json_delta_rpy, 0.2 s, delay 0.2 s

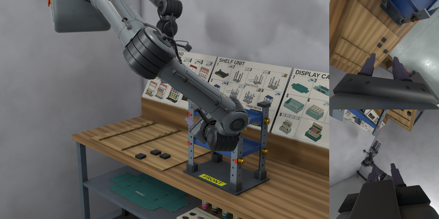R 312 -283 340, -2 100 0, -73 -1 -68, 38. L 357 182 360, -1 0 -100, -58 -81 0, 48. Base. Camera -137 -1520 754, 26 92 -28, 96 -28 -1

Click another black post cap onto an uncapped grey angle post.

{"left": {"position": {"x": -3.3, "y": 0.9, "z": -23.3}, "rotation": {"roll": -0.5, "pitch": -0.1, "yaw": -5.9}}}
